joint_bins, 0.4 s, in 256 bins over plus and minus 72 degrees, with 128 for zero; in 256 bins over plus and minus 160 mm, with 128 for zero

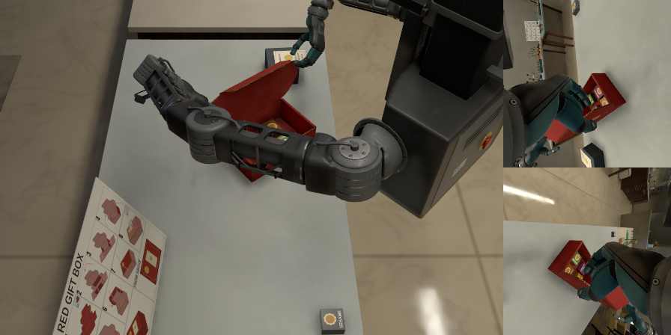R joints 56 45 -57 73 107 -89 -158, 577 -229 225, 41 53 -74, -91 33 -26, 33, tips 15 23 124, 21 71 125, 4 71 125, -12 72 122. L joints 80 23 -97 44 -48 88 3, 625 137 223, 25 -61 -75, 96 9 25, 33, tips 15 -23 125, 21 -71 126, 4 -71 126, -13 -72 121. Torso joints 450. Base. Camera -315 910 1416, 44 -46 -77, -72 -70 1

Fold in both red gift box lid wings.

126 124 127 125 126 131 127 88 128 128 128 128 128 128 128 128 128 128 128 128 126 125 124 126 130 124 127 88 128 128 128 128 128 128 128 128 128 128 128 128 129 128 128 128
